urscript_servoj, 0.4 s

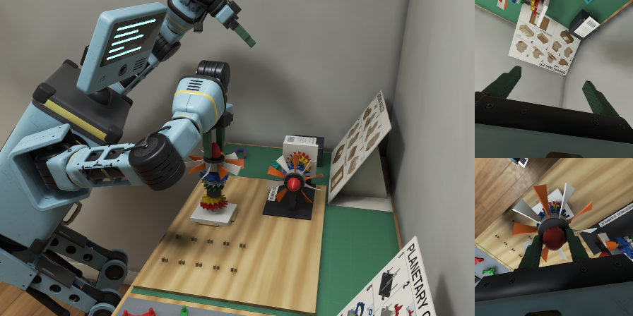R joints 143 40 -74 101 -70 113 -72, 483 -201 1011, 0 1 -100, 67 75 1, 43. L joints 166 5 -72 56 -104 102 -131, 603 48 1267, 71 0 -71, 0 100 0, 110. Torso joints 261. Base. Camera 408 -1404 1503, 11 91 -39, 99 -11 2
servoj([2.5012, 0.7057, -1.2887, 1.7563, -1.2244, 1.9748, -1.2536]) # right
rq_move(156) # right
servoj([2.8977, 0.0956, -1.2589, 0.9835, -1.8143, 1.7744, -2.2908]) # left
rq_move(0) # left
set_torso([0.261])
set_base([0.000, 0.000, 0.0000])

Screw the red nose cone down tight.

servoj([2.5036, 0.7071, -1.2917, 1.7574, -1.2261, 1.9726, -2.1369]) # right
servoj([2.8979, 0.0947, -1.2591, 0.9814, -1.8144, 1.7740, -2.2921]) # left
